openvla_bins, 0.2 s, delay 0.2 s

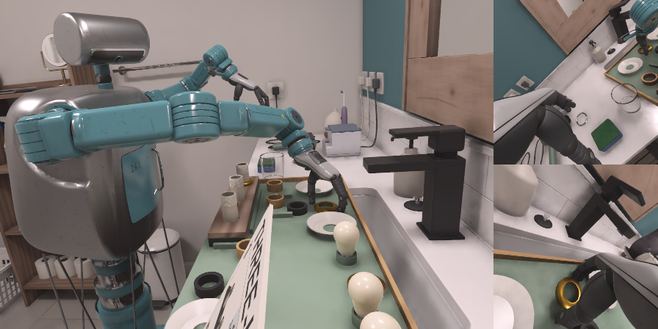R 197 98 809, 10 96 28, 62 16 -77, 70, tips 15 5 125, 23 89 126, 7 89 125. L 10 -194 1170, 9 96 28, -99 6 14, 96, tips 15 12 123, 21 -106 124, 4 -106 125. Base. Camera 368, -9 -96 -28

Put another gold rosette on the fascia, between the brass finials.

128 128 128 128 128 128 152 128 130 128 128 125 128 128 125 128 128 128 128 128 128 128 255 128 128 128 128 128 128 128 128 128 128 128 128
